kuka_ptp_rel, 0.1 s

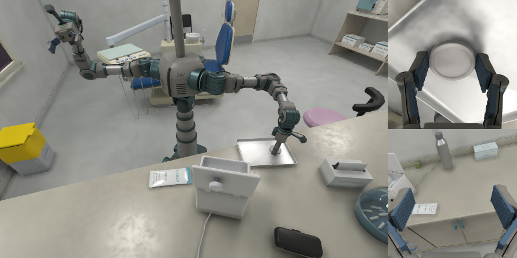R joints 88 55 -18 110 -85 82 24, 450 -242 539, 69 67 -27, 65 -74 -17, 96. L joints 104 142 -101 118 -99 90 -118, 67 618 21, 0 -2 -100, 100 -9 0, 61. Torso joints 323. Base. Camera 851 576 773, -64 -38 -67, -49 87 -3

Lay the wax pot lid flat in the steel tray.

L: PTP_REL {A1 0.02, A2 -0.02, A3 -0.26, A4 -0.07, A5 -0.08, A6 -0.16, A7 0.00}
L: GRIP(51.4)
